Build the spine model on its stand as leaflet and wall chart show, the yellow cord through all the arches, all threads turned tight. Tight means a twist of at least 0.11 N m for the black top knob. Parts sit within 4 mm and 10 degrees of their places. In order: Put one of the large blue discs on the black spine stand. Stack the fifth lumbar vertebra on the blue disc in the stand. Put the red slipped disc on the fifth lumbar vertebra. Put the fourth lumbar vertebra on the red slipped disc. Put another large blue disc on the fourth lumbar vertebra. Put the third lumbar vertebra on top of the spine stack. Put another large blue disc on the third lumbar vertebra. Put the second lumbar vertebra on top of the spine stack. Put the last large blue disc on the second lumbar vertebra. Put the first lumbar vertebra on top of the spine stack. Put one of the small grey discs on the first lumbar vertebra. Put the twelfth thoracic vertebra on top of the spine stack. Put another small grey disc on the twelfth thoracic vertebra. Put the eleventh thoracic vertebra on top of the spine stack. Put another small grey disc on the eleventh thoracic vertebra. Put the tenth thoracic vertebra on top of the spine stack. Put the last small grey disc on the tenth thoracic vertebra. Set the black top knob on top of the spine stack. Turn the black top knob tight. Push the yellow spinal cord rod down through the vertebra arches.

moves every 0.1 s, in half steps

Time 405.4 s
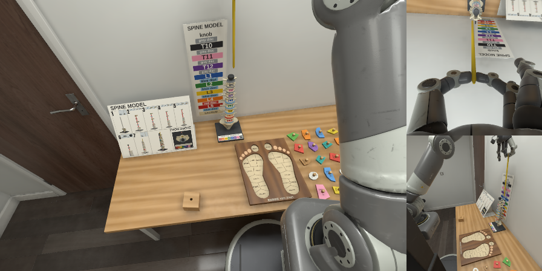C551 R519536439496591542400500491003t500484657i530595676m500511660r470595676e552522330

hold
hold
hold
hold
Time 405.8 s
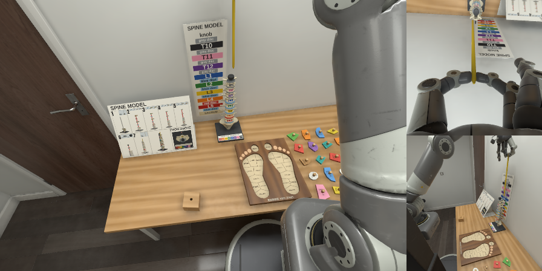C551 R519536439496591542400500491003t500484657i530595676m500511660r470595676e552521329

R502506498501500504500
R502514498501500506500
R504526497501500506500
R500534498
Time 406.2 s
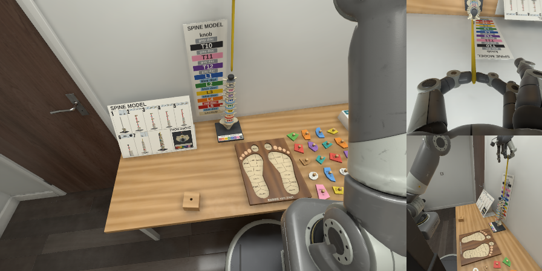C551 R519541439493590542400497491003t500484657i530595676m500511660r470595676e556518326

R498532498
R498520498
R500508498
hold
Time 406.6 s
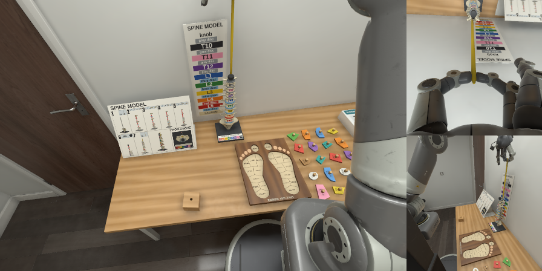C551 R519544439493590543400497491003t500484657i530595676m500511660r470595676e559516324

hold
R500500500
hold
hold
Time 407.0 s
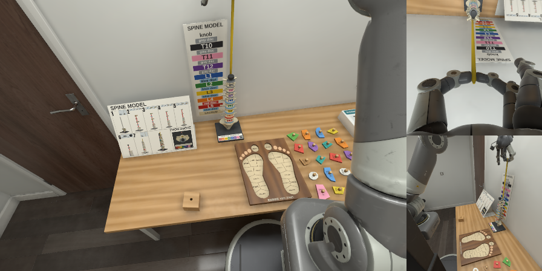C551 R519544439493590543400496491003t500484657i530595676m500511660r470595676e559516323

R500506500
R498514498
R498522498
R500524498
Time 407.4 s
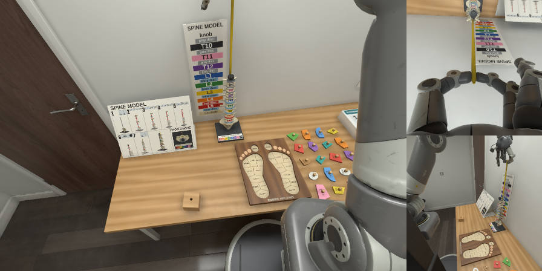C551 R518548439493590542400497491003t500484657i530595676m500511660r470595676e560515323

R500528500
R500532500e517494493
R500544502e519494493
R500556502e515496492
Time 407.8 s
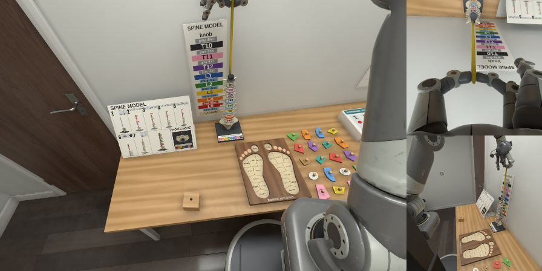C551 R519557439493590543400497491003t500484657i530595676m500511660r470595676e563514321

R500566502
R500570502
R500572500
R500572500
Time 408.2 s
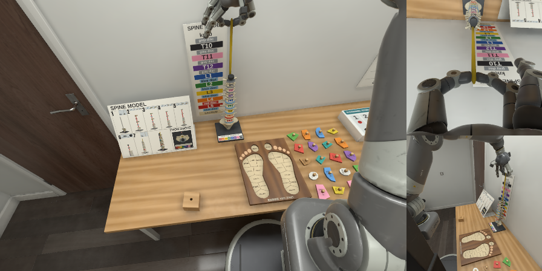C551 R518571439493590542400497491003t500484657i530595676m500511660r470595676e565514320

R500572500
R500574498t500505498m500489493
R502574498
R500572500
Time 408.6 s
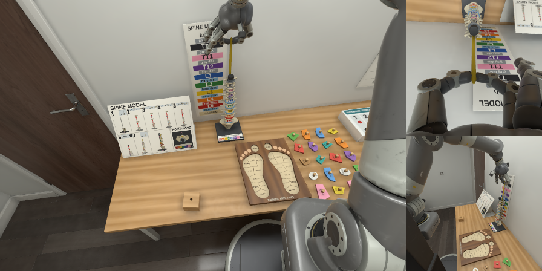C551 R519589439493590542400497491003t500484657i530595676m500510659r470595676e566514321

R500572500e510510513
R500572498e510510515
R502568500
R500562500
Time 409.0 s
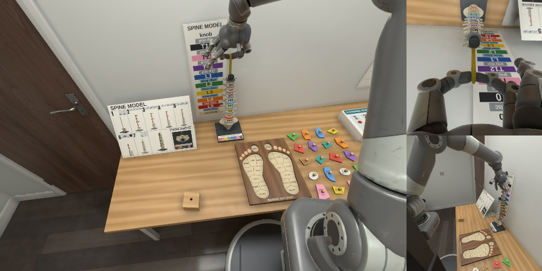C551 R519603440493590542400497491003t500484657i530595676m500510659r470595676e567517325

R500552498
R500540498
R500530500
R500526500t500504498m500496499
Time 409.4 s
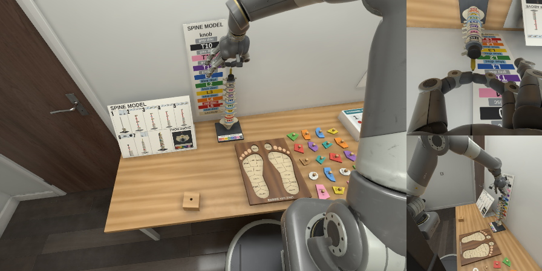C551 R519612440493590543400497491000t500486657i530595676m500505656r470595676e567518327

R500526502t500505498m500495499
R501524504
R500514502t500506497m500494497
Rt500506497m500493497
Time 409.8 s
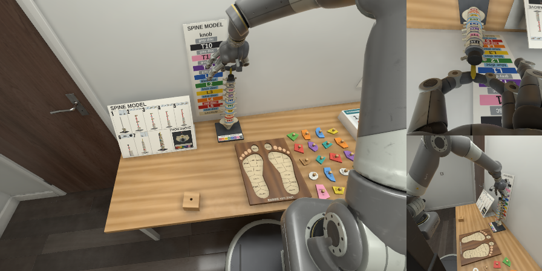C551 R519617440493590542400497491000t500487657i530595676m500505657r470595676e566520329

hold
R500500500i500501500m500494497r500501500
Rt500499499i500510495m500502500r500510495
R500500500t500491500i500517491m500512502r500517491
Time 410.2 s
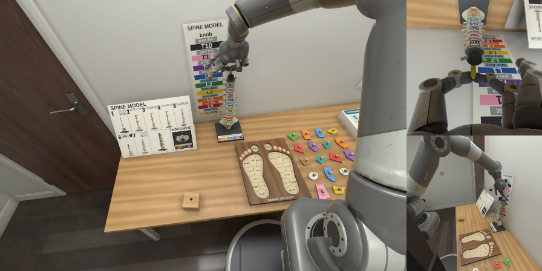C551 R519617440493590543400497491000t500486657i530600674m500507657r470600674e566520329

Rt500487502i500520488m500518503r500521487
Rt500489501i500516489r500518488
Ri500514489r500513489
Rm500503500r500508493
